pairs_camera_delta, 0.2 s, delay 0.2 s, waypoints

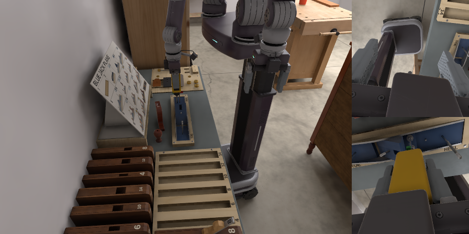R 0 -161 1062, 7 78 62, -4 -62 78, 46. L 283 -95 736, 4 78 63, -100 1 5, 94. Base. Camera 716, -5 -78 -62

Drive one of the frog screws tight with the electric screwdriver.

R: position x=+0 y=+2 z=+1 grip=-10 | L: position x=+0 y=-1 z=+0 rotation rx=+0.0 ry=+0.4 rz=+0.4 | base forward=+1 left=-1 turn_left=+0.0
